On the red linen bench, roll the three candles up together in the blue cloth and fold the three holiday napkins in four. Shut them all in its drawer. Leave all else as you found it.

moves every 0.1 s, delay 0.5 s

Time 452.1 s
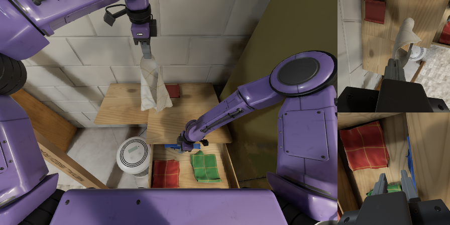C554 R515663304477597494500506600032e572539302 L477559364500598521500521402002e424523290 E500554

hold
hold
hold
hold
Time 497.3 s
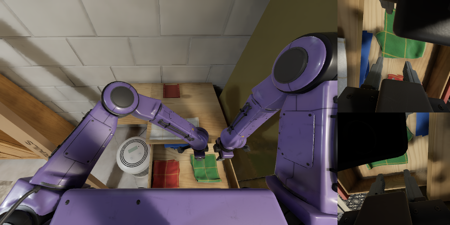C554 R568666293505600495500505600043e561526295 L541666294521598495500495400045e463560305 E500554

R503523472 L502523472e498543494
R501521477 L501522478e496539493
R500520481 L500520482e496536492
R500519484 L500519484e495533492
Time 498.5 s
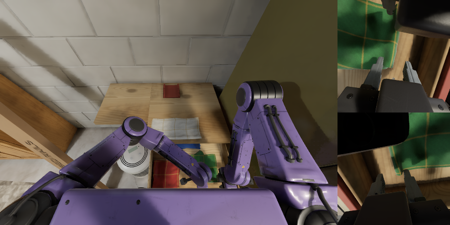C554 R573689264505600495500505600043e564562310 L545689265524597495501495400045e463599300 E500554

R499505501 L499504500501501500497e499505498
R498510503501500500500 L498509501e497511496
R498515504 L497514501502501500500e495516494
R498518504502500500500 L498516501e494518493
R499517502 L498516500e494518493
R499516501 L499515501e496518492
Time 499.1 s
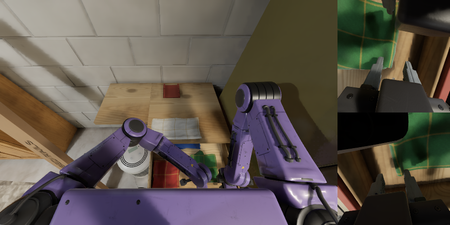C554 R573689264505600495500505600043e564562310 L545689265524597495500495400042e463600300 E500554

R500513500 L499513501e497513494
R500510501500500500492 L500510500500500500493e499509495
R500506501 L500507501
R500503503500500500490 L500504502500500500494
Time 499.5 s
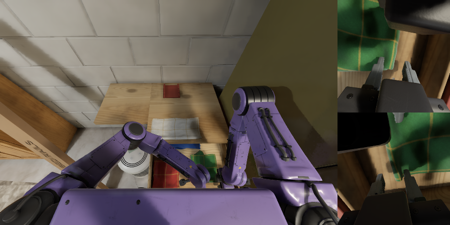C554 R572694265505600496500504600043e564566310 L544694265524597497500497400042e462604298 E500554

R500501503 L500502504
R500501504500500500493 L500501505500500500492
R500500505 L500500505
R500500505500500500493 L500500505500500500492
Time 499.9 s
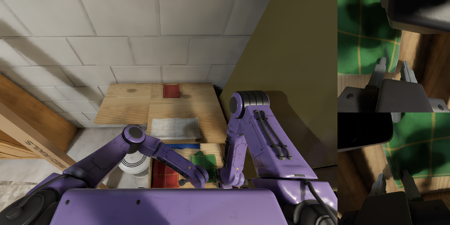C554 R572698266505600496500504600035e564571311 L544698265524597497500497400035e461609296 E500554

R500500505 L500500505
R500500505500500500494 L500500505500500500495
R500500505 L500500505
R500500505500500500494 L500501505
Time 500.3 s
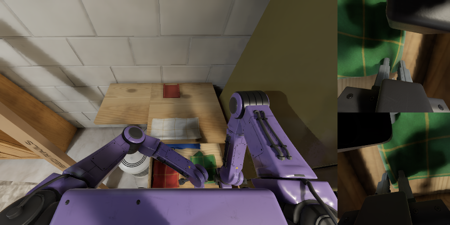C554 R572699267505600496500504600021e564571311 L544698267524597497499497400021e460609296 E500554

R500500504500500500494 L500501504
R500500503500500500495 L500501504
R500500502500500500495
R500500501500500500495
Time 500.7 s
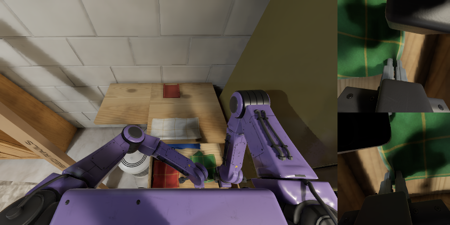C554 R572699268505600496500504600011e564571311 L544698268524597497499497400007e460609296 E500554

hold
hold
hold
R500494501 L499496502
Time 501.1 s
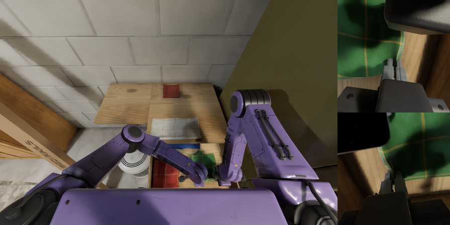C554 R572699270505600496500504600010e564570311 L544698269524597496499496400007e460608297 E500554

R500487502 L499490503
R500480503 L499483505500499500495
R500477504 L500478506e495490507
R500475506 L500476507e495489508
R500475508 L501476508501500500500e496488508
R501475510501500500500 L501475509e497486508
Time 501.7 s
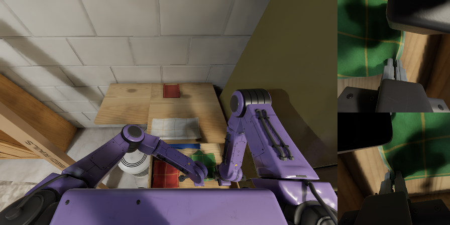C554 R572698270505600496500504600010e563569311 L544698270524597497499497400007e460608297 E500554

R501474511 L501474511501500500500e496485508
R501474513501500500500 L501473513501500500500e496484508
R501474514501500500500 L501473514e496484508
R502473517 L502473516501500500500e496484508
